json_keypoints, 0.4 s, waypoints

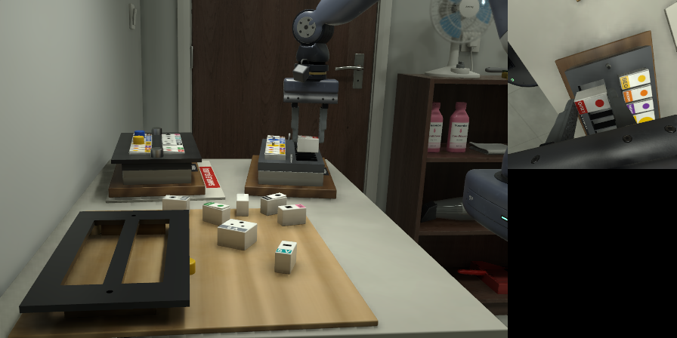R 431 -253 121, 0 0 -100, 99 -15 0, 44. Base. Camera 664 823 308, -11 -97 -23, -99 10 2
{"arm": {"points": [431.2, -253.4, 240.5, 399.6, -248.3, 120.5, 462.5, -258.2, 120.5]}, "base": [0.0, 0.0, 0.000]}

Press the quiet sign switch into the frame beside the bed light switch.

{"arm": {"points": [432.0, -253.1, 226.2, 405.8, -248.8, 106.2, 458.0, -257.0, 106.2]}, "base": [-0.1, 0.1, 0.000]}
